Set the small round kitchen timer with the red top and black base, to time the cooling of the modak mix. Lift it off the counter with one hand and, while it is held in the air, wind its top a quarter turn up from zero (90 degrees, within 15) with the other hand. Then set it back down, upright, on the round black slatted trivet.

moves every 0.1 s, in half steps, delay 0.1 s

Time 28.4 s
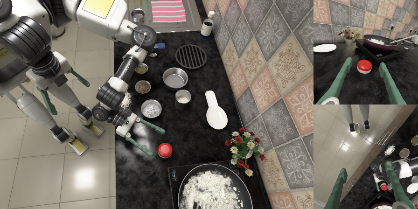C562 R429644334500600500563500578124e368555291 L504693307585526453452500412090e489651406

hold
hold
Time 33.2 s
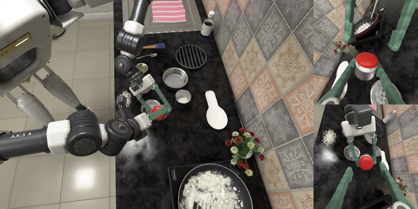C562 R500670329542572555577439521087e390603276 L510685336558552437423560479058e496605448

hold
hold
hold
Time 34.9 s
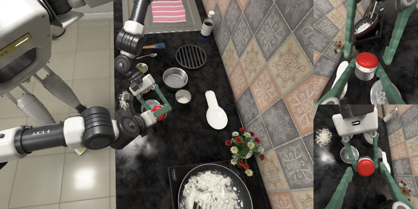C562 R505677334542572556577439520087e396615282 L510685336558552437423560479058e496606448

R506508509
hold
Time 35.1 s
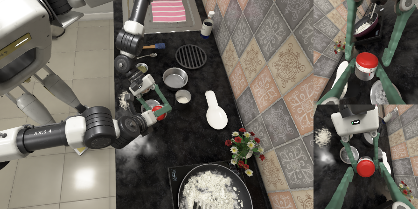C562 R505678335542572556577439521078e396616283 L510685336558552437423560479058e496605448

hold
R499500499500500500460
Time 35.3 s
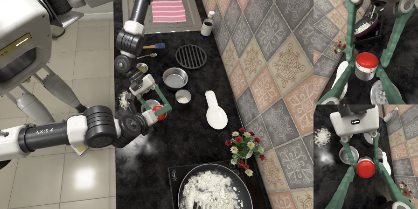C562 R505678335542572555577439521077e397616284 L510685336558552437423560479058e496605448

R500500500500500500460
R500500500500500500460
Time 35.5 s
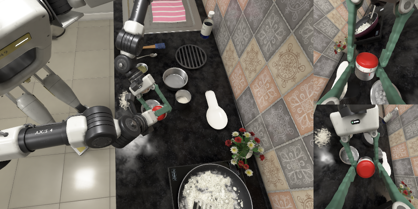C562 R505678335542572556577439521063e397616284 L510685336558552437423560479058e496605448

R500500500500500500490
R500500500503502503490
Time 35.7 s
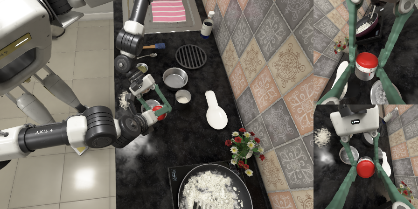C562 R505678335542572556577439521060e397616284 L510685336558552437423560479058e496605448

R500500500511518514490
R500500500521536527500e501500499
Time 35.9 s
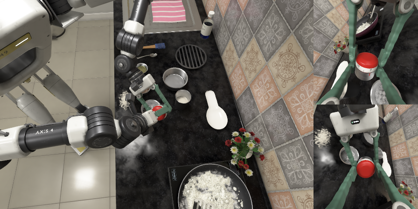C562 R505678335542572556578440519060e397616284 L510685336557552437423560480058e496605448

R500498500529552539500
R500500500533558546500e500504506
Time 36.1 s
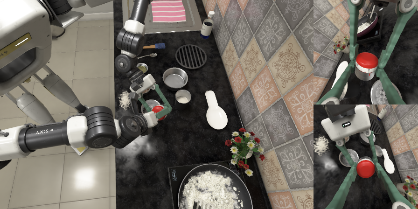C562 R505678335542572556586449501060e397616284 L510685336557552436423560480058e496605449

R501500499539566552500
R501500499541574557500
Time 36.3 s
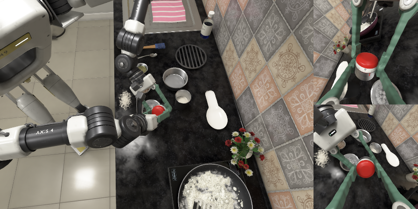C562 R505678335541572556591466476060e397617284 L510684336557552436423560480058e495605449

R501500499546578559500
R500500500546578559500
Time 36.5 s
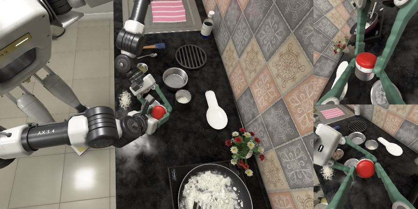C562 R505678335541572556585491449060e398618286 L510685336557552437423560480058e496605449

R501500499539570552500
R501500499529554542500
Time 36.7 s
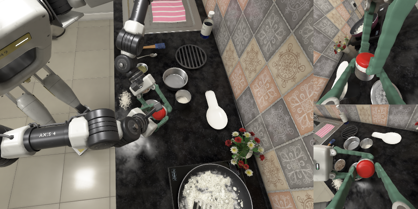C562 R505678335541572556568517428061e398621287 L510685336557553436422560480058e496605448

R501500499522538529500
R501502499510518513500
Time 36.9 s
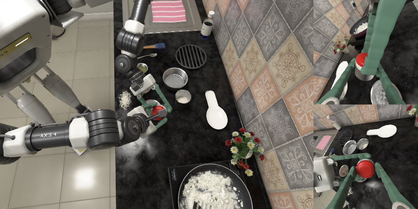C562 R505678336541572556551532420060e399622288 L510685336557552437423560480058e496605449

hold
hold
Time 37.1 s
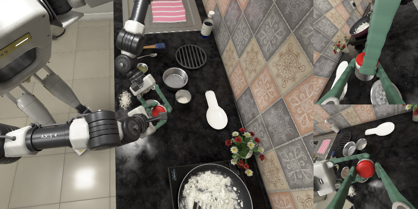C562 R505678335542572556547535419060e399623288 L510685336557552437422560480058e496605449

R501500499500502500523
hold
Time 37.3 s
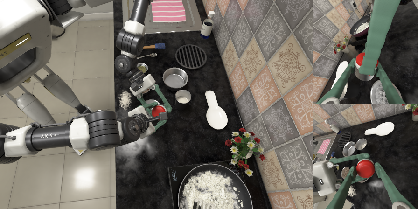C562 R505678335542572556547535419060e399623288 L510685336557552437423560480058e496605449

hold
hold
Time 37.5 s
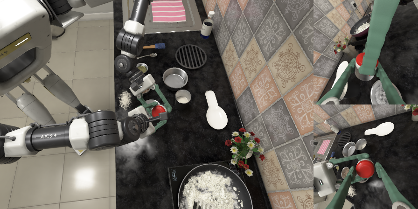C562 R505678335542572555546535419069e399623288 L510685336558552437423560479058e496605449

hold
hold
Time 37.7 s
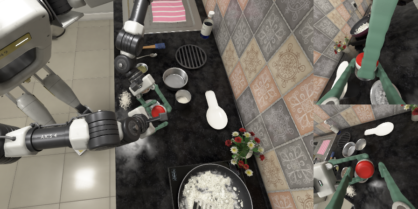C562 R505678335542572555546535419083e399623288 L510685336558551437423560479058e496606448

hold
R494488491
R483472477
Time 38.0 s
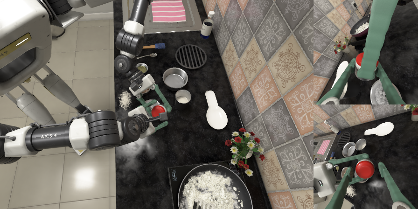C562 R505678335542572555546535419083e399623288 L510685336558552437423560479058e496606448

R472456466 L504494507499498501500
R467446460 L508488520496496501500e499518537
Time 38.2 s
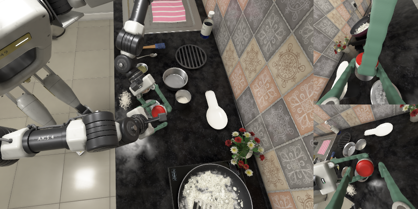C562 R504676333542572555546535419083e398622285 L510685336558552437423560479058e496606448

R470448463 L519478543491490503500e493526565
R477458470 L531468567489486505500e486518589
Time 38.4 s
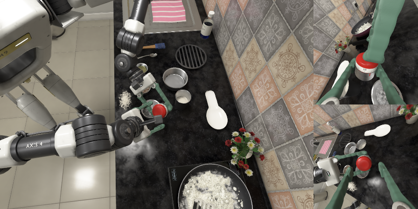C562 R500670329542572555546535419083e395620279 L511683338558551437423560477058e495607452

R486472483 L537458581484482507500e473514604
R493488493 L541454588481480507500e464516613
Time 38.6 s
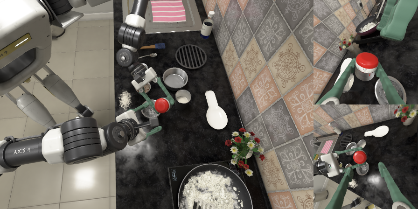C562 R498665325542572555546535419083e393618276 L514680345561550438423557471058e494609461

R497498500 L542452590480480508500e455520615
L541456591480480508500e450530612
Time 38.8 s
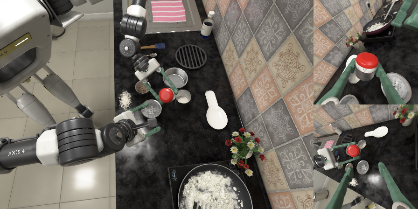C562 R497663324542572555546535419083e392617275 L518675354564547439424553462058e490611473

L541462591480480505500e441544606
L542472593480480505500e435554599
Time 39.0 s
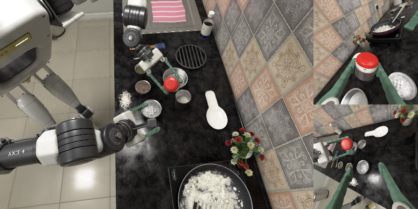C562 R497664324542572555546535419083e392617275 L523670364566545440426547452058e485614486

L545488596480482505500e426554596
L546504597479482507500
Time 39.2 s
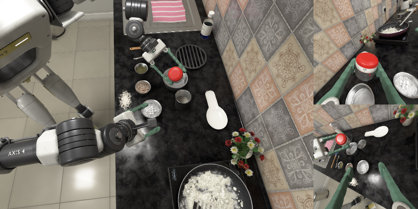C562 R497664324542572555546535419083e392617275 L527667374570542442428542444058e478619497

L546514597477482505500
L545518598479482504500
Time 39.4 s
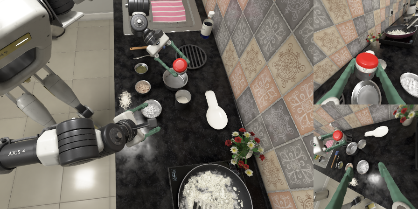C562 R497664324542572555546535419083e392617275 L532668384573540444431535436058e470625506

L544522597479482504500e427534554
L544522597477482505500e431530547
